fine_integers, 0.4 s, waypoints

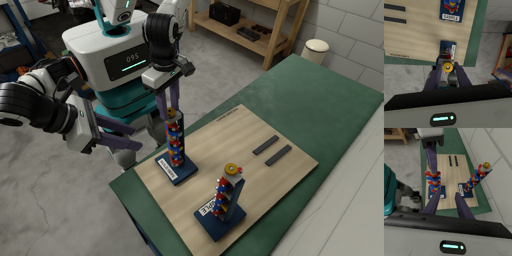R 460 -189 370, 17 65 -74, 97 -26 0, 47. L 418 -40 340, 0 0 -100, 22 -97 0, 41. Base. Camera 832 -311 835, -49 43 -76, 66 76 1
46015,-18933,36971,-20495,-15772,-7834,4666,41839,-4001,34000,-31206,-3551,-9,4100,0,0,0

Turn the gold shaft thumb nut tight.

46021,-18942,36961,-20496,-15771,-7837,4666,41842,-3998,33973,-26452,-16936,-11,4100,-20,2,-2
